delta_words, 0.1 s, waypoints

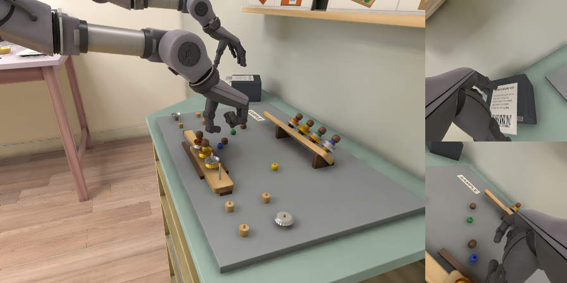R 26 285 626, 0 100 0, 88 0 47, 17, tips 16 24 108, 23 68 110, 5 44 74, -11 40 66, -27 37 59. L 56 221 1071, 0 100 0, -90 0 -44, 96, tips 15 12 123, 26 -105 124, 5 -106 125, -16 -106 122, -40 -102 103. Base. Camera 351, -1 45 90, 100 2 0

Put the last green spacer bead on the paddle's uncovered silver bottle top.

R right 13 down 13 away 49 cw 5t500500500i500500500m500500499r500500499l500500500 L right 0 B500499500
